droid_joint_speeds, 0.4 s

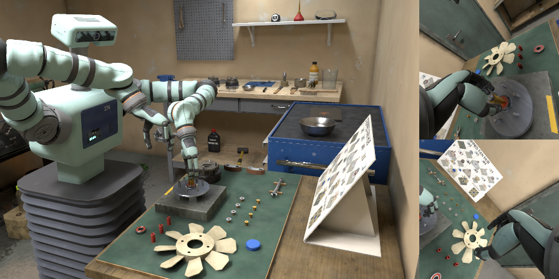R joints 148 76 -120 132 -114 70 -115, 428 -167 275, 0 0 -100, 100 0 0, 31, tips 12 9 104, 13 69 105, 5 37 62. L joints 86 48 -74 121 79 -73 73, 432 0 124, 0 0 -100, -70 71 0, 30, tips 12 -18 105, 20 -60 105, 5 -61 106. Torso joints 245. Base. Camera 885 -912 583, -37 87 -32, 93 37 -4

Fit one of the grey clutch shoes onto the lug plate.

[0.00, 0.00, 0.00, 0.00, 0.00, 0.00, 0.00, 0.62, 0.000, 0.000, 0.000, 0.000, 0.000, 0.000, 0.000, 0.000, 0.000, 0.09, 0.24, 0.10, 0.01, 0.41, 0.08, -0.44, 0.62, 0.000, 0.000, 0.000, 0.000, 0.000, 0.000, 0.000, 0.000, 0.000, 0.000, 0.000, 0.000, 0.000]
